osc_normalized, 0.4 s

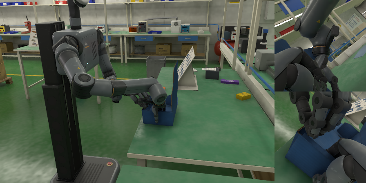R 545 -170 812, 0 0 -100, 1 100 0, 5, tips 18 38 123, 25 60 124, 6 60 125, -14 59 120. L 476 -160 890, 63 -33 -71, -62 33 -71, 0, tips 17 -40 123, 24 -51 124, 6 -50 124, -13 -52 121. Base. Camera 666 -1320 1413, -18 92 -35, 98 19 -2

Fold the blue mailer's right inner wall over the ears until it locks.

[0.000, 0.000, 0.000, 0.000, 0.000, 0.000, 1.00, -0.006, -0.008, 0.006, 0.000, 0.006, 0.005, 0.000, 0.000, 0.000, 0.006, 0.007, 0.001, -0.001, -0.002, -0.012, 0.000, 0.000, 0.000, 1.00, 0.000, 0.000, 0.000, 0.000, 0.000, 0.000, 0.000, 0.000, 0.000, 0.000, 0.000, 0.000, 0.000, 0.000, 0.000]
